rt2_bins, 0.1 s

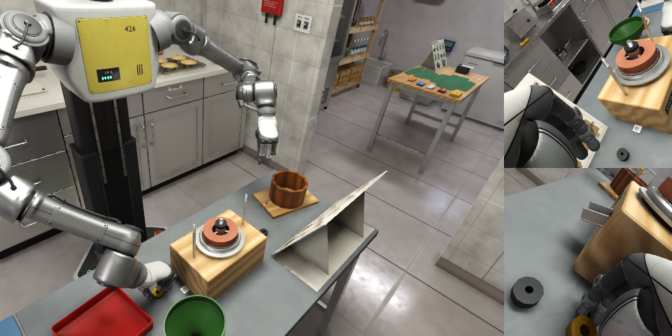R 561 -185 17, 1 0 -100, 0 100 0, 26, tips 15 30 134, 26 71 135, 7 72 135, -11 47 60. L 499 296 265, 0 0 -100, -82 57 0, 25, tips 15 -30 134, 25 -71 135, 7 -71 135, -11 -44 71. Base. Camera 1099 -468 865, -53 64 -56, 72 69 10

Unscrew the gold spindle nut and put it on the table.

0 128 128 128 128 128 128 189 128 126 128 128 129 128 128 129 128 128 128 128 128 128 128 128 128 128 192 128 128 128 128 128 128 128 128 128 128 128 128 128 128 128
